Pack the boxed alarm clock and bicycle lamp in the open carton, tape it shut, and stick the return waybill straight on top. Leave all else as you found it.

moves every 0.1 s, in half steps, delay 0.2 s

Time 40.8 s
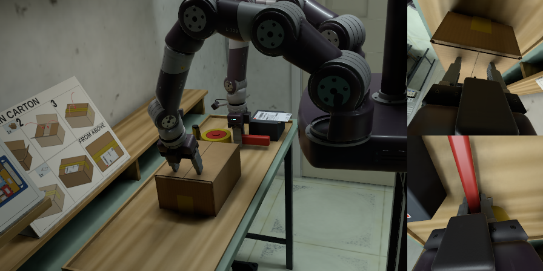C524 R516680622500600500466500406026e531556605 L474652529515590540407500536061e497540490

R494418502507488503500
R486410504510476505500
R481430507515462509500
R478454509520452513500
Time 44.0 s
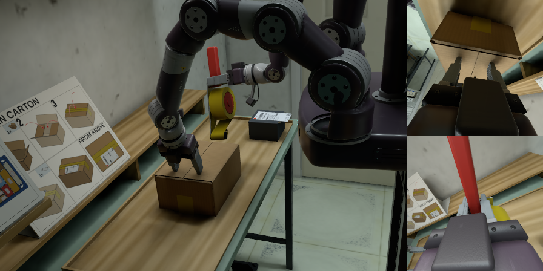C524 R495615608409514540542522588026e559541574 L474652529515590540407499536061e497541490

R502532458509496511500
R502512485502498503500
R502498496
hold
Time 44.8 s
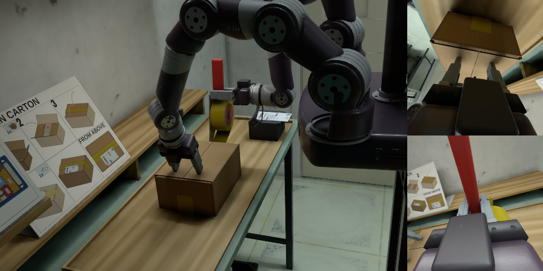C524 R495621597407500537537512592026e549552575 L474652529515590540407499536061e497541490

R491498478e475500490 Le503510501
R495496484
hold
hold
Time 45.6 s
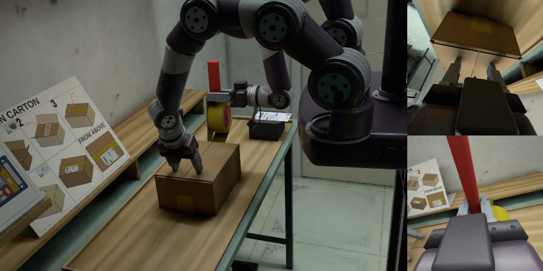C524 R492619592407502537537507593026e544550572 L474652529515591540407499536061e497541490

R481446455523500492500
R479456447530498491500
R477468441531498490500
R473480434531498490500
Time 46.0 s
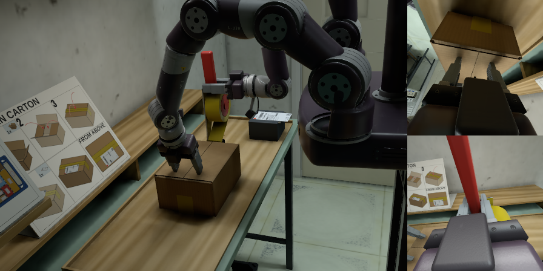C524 R489608584407503537537487592026e544539561 L474652529515590540407499536061e497541490

R470490427533498489500
R468502419535498488500e469506425 Le498508501
R466508413533498489500
R464516409529498489500
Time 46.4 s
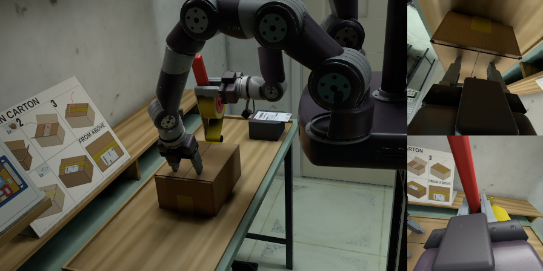C524 R483606569408502538535460585026e540537546 L474652529515590540407499536061e497541490

R467520414524498489500
R479514447512498493500
R494506483
R500502500496498500500
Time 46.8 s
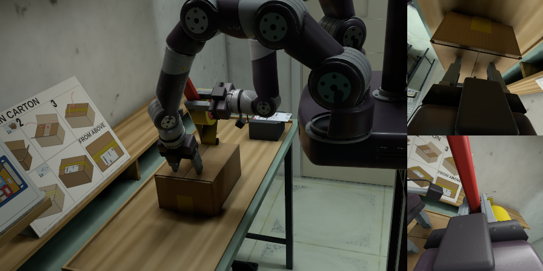C524 R477609552408501539531442575026e538541532 L474652529515590540407499536061e497541490

hold
L501506494
R497504495 L492484469
R493506485 L479460437
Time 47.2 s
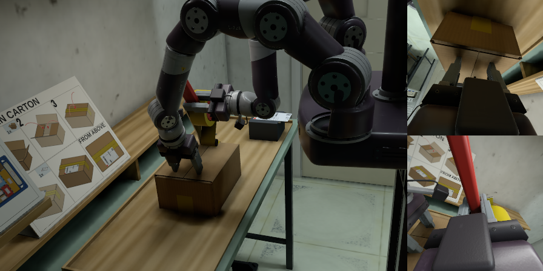C524 R477609552408501538530442575026e538541532 L474652529515590540407499536062e497541490

R493506478 L470450419
R494506475497500499500 L469458413
R489506464500500500500 L473466416498506501500
R482510452503498498500 L476472418498512504492
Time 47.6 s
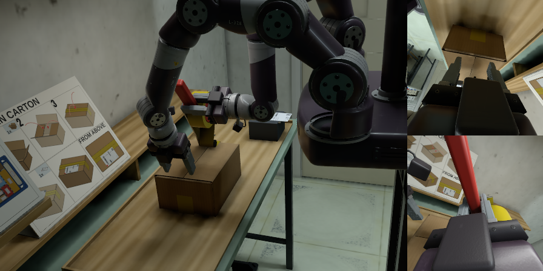C524 R475610548408501538530440574027e538542529 L468644513515590540407500536062e496534479

R479512445507498496500 L484478422497528507500
R477512441507498496500 L491484425495544510490
R477510441505498497500 L494488430494552513500
R479508440503500498500 L496490434495554515493
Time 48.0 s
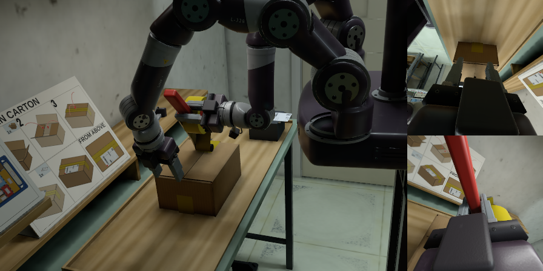C524 R470612536408501538528433569027e537545521 L464639496518592536415496553047e495531469

R479508440502500499500 L496490434495554515500
R479508440500498500500 L497490431494552513494
R479508440500498500500 L495490432494552513500
R477506441502498499500 L494490435494554513493
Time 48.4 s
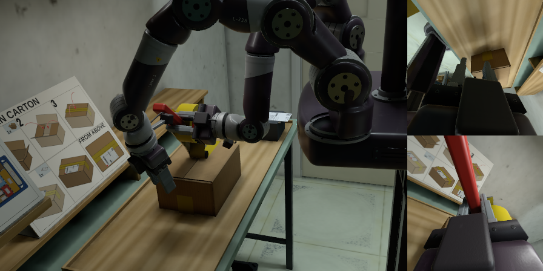C524 R465614523408501539527429565027e537549513 L463637481519595525443490581034e496530464

R477506441502498499500 L494490435495554515500
R477506441500498500500 L496490434495554515493
R479506440502498499500 L495488432495554515500
R478506438502498499500 L493490433494554513493
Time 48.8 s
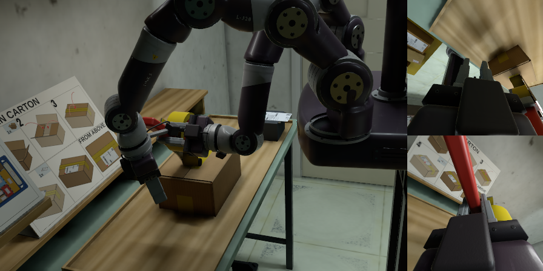C524 R459616509408501539525425562027e536554507 L461636467517597515480488597020e497528458

R478506438502498499500 L494490435494552513500
R480506442502498499500 L494490435495552515495
R482506450502498499500 L494488435495554515500
R486506459502498499500 L493488436494554516494
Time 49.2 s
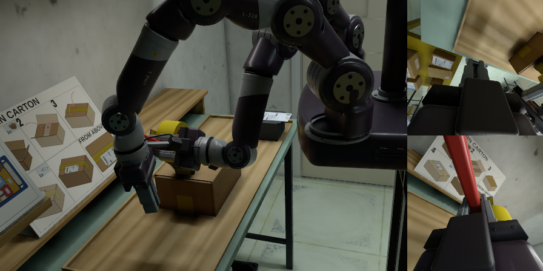C524 R454617496408501539523422558027e536560501 L459634452511599507519491598006e499526453

R490512469502498499500 L493488436494554516500
R492518479502500499500 L493490440494550513500
R496516490 L498492463495530508500
R502514499 L501496487498510504500
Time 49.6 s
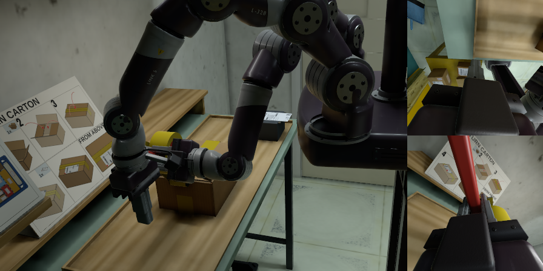C524 R451621488408502539522421557026e535567497 L457632438501600501556498583000e502523447

R504506502 L503496501
hold
hold
R503496501504500500500
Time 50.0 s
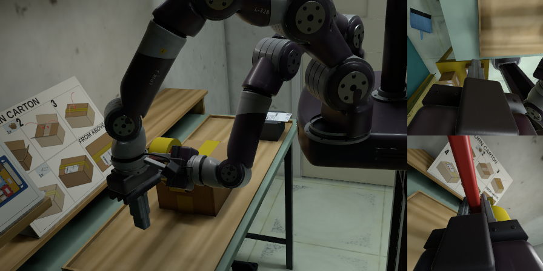C524 R451623488408502538522421557026e535569497 L456632436500600500559500580000e502523447

hold
hold
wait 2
R505496504 L503498505
R506494506
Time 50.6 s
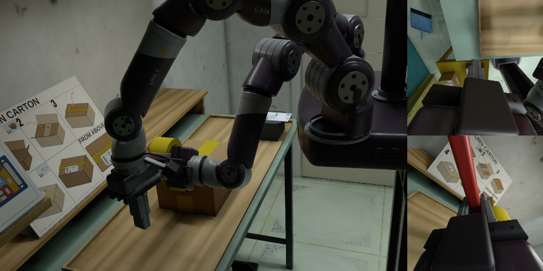C524 R451623488408501539522420556026e535570497 L456632436500600500559500580000e502523447

hold
L504496502
hold
hold
R508496505 Le506508501
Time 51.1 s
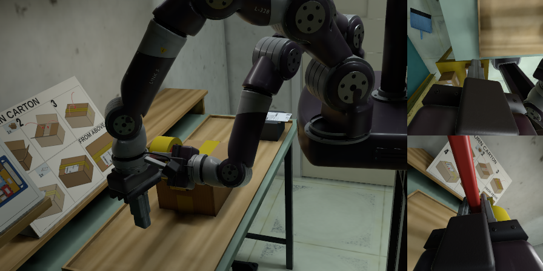C524 R451623488408501539522420556026e535569497 L457632437500600500559500581000e503523447

R510498508503500498500
R510514508
R506532506
R504544507503500501500
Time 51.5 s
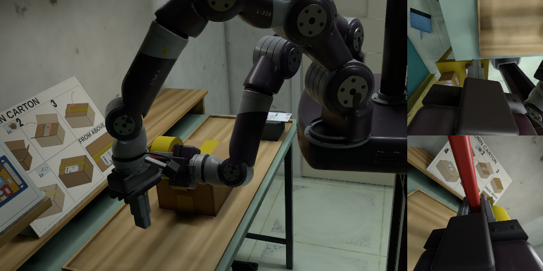C524 R452624489408502538522420556026e536569497 L457632437500600500559500581000e504524447

R505538508500500500500
R511512521490500504500
R517484534479500508500
R518470540475500509500
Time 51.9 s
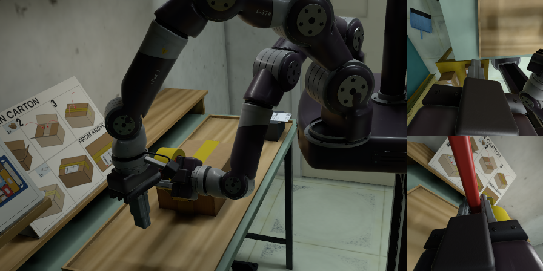C524 R453632491408502538523423560026e535575498 L456632437500600500559500580000e503524447

R517470539477502508500
R511480524487502506500
R504492510
R502496503
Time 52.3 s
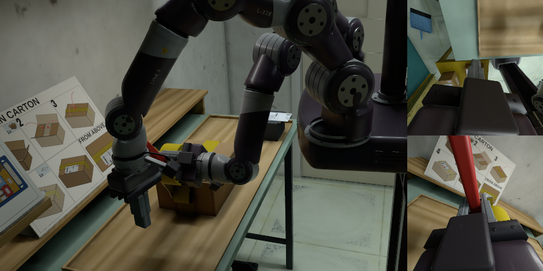C524 R456627498407503538528438573026e536567501 L457632437500600500559500580000e503524447

hold
R502490499
R491462478506500498500
R483430459508502497500
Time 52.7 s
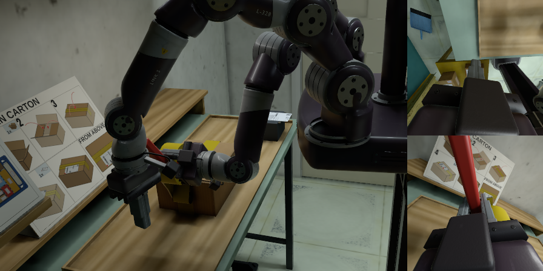C524 R456626498407502538528437573026e536567501 L457632437500600500559500581000e503524447

R491404475502500499500
R502392511495500503500
R503400553493500507500
R499416581494502509500
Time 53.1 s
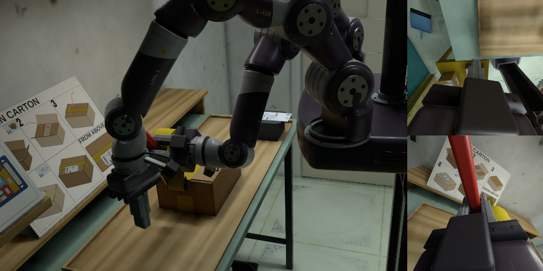C524 R454608493407503538528437572026e538553502 L457632437500600500559500580000e503524447

R497436599495504510500
R497452608495504510500
R505462613496504509500
R515468614495502508500 L503498501
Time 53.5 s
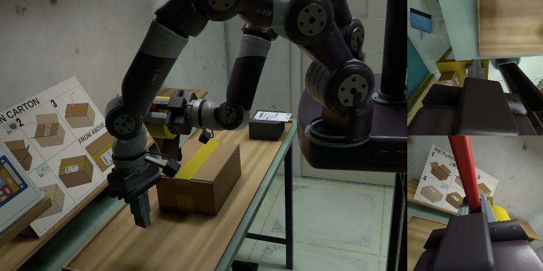C524 R453594513408498538532443575026e538539514 L457632437500600500559500580000e503524447

R525472614495502508500
R532476615494502506500
R542482611490502504500
R553488606488500503500
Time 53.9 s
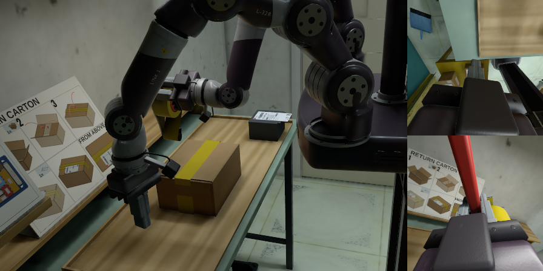C524 R457588537408495538535448578026e540531529 L457632437500600500559500580000e503524447

R561496601485500502500e533476560
R568504597481502500500
R567516590468504499500e524476549 Le501502502
R557528582456506497500e507476545 Le500504500
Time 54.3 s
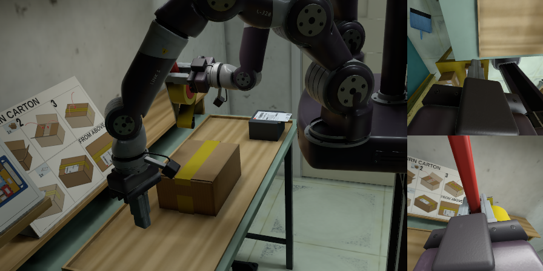C524 R469588559407499538535459584026e548525542 L457632437500600500559500580000e503524447

R537538569447510495500e497482537 Le500504500
R520540558446514496500
R510540550447516495500
R506538543447518495500
